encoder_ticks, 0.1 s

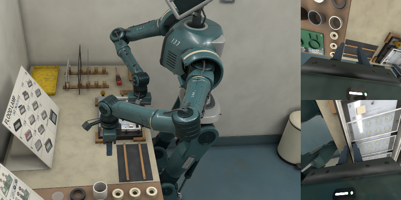R joints 69 19 -113 121 55 -78 21, 247 -34 48, 3 -1 -100, 100 -1 3, 15. L joints 91 71 -103 112 -95 78 42, 402 336 179, 1 0 -100, 0 -100 0, 40. Torso joints 454. Base. Camera 428 1299 1124, -14 -79 -59, -99 13 7
2828,2259,768,3426,2674,1155,2288,15,3089,2858,871,3328,972,2941,2523,40,454,0,0,2048

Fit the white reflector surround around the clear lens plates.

2842,2258,782,3437,2701,1138,2288,15,3089,2858,871,3328,972,2941,2523,40,454,0,0,2048
